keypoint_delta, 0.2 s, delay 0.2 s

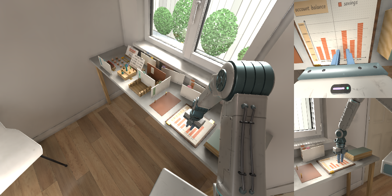R 266 745 429, -2 100 3, 66 4 -75, 19. Base. Camera 1541, 0 74 67, 100 0 0

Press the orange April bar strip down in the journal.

R509510514499499501499500501
